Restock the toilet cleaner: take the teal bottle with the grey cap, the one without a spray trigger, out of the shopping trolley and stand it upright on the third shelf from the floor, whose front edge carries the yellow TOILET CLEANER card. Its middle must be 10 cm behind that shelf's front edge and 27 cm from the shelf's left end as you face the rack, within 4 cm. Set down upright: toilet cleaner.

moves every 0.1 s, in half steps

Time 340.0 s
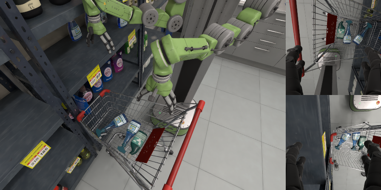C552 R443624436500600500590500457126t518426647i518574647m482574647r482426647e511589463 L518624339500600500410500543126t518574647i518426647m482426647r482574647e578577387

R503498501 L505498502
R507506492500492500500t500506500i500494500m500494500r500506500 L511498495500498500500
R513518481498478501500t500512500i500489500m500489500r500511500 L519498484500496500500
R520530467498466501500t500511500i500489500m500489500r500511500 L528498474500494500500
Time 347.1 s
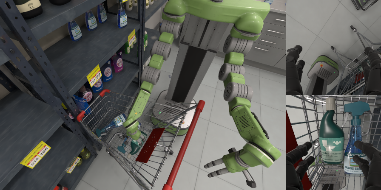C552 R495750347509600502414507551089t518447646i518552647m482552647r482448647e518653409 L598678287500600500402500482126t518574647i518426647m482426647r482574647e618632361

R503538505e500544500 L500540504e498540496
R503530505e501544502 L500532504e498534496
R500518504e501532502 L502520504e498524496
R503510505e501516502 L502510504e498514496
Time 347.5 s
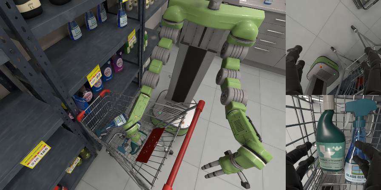C552 R495758347509600503414506551089t518447646i518552647m482552647r482448647e518661409 L598686287500600500402500482126t518574647i518426647m482426647r482574647e618639361

Re500504500
hold
hold
hold
hold
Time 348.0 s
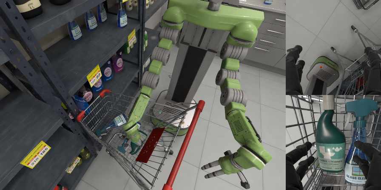C552 R495758347509600503414507551089t518447646i518552647m482552647r482448647e518662409 L598686287500600500402500482126t518574647i518426647m482426647r482574647e618640360

R505502506498500501500
R505506506496500502500
R507506506e508528516
R508506507496500500500e503516507
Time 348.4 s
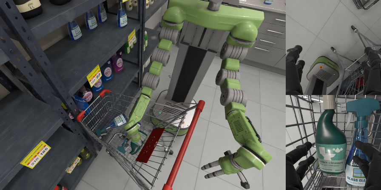C552 R495760347509600502414507551089t518447646i518552647m482552647r482448647e519667411 L598686287500600500402500482126t518574647i518426647m482426647r482574647e618640360

R504506505e502504504
R505508506498500501500e501504502
R504508505498500501500
R503506503496500502500
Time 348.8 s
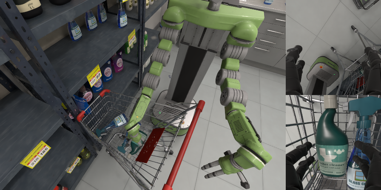C552 R496762347509600500414507551089t518447646i518552647m482552647r482448647e520668412 L598686287500600500402500482126t518574647i518426647m482426647r482574647e618640360

R504506505
R505508506496500502500
R503506503
R504508505
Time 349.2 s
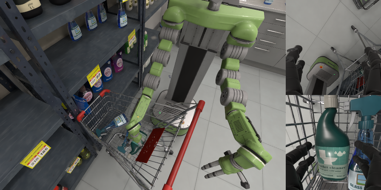C552 R497765347508600498414508551089t518447646i518552647m482552647r482448647e521670413 L598686287500600500402500482126t518574647i518426647m482426647r482574647e618640360

R503504503496500502500
R504508505
R503508507496500500500
R501504502
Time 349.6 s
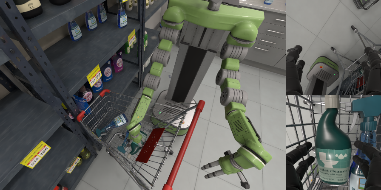C552 R497766346507600495414508550089t518447646i518552647m482552647r482448647e521672414 L598686287500600500402500482126t518574647i518426647m482426647r482574647e618640360

R503510507498500501500
R502506504496500502500
R503510507
R501508506496500502500
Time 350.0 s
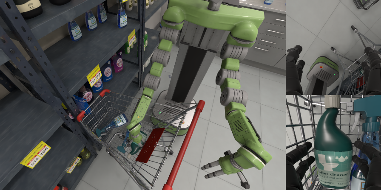C552 R497768346506600494414509550089t518447646i518552647m482550647r482448647e521672414 L598686287500600500402500482126t518574647i518426647m482426647r482574647e618640360

R503510507m500503500
R503510507498500501500m500503499
R504508505498500501500m500504499r500498499
Rr500497499
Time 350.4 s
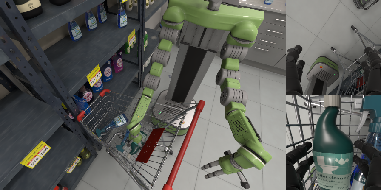C552 R497770346506599492414509550089t518447646i518552647m482551647r482449647e521673414 L598686287500600500402500482126t518574647i518426647m482426647r482574647e618640360

R503498505
Rt500505500i500497500m500496500r500498500
Rt500511500i500491500m500490500r500499500
Rt500512500i500489500m500487500
